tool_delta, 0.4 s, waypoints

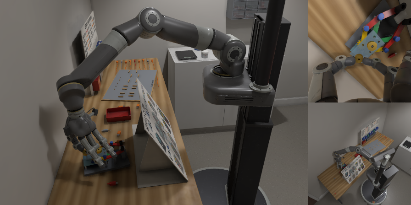R -297 670 791, 3 100 -2, 84 -3 -54, 17, tips 0 -23 158, 30 125 157, 0 18 160, -30 119 162. Base. Camera 1611, -2 50 87, 100 4 0

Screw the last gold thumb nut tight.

R499499501500499540485t500503498i500494506m500494497r500500500
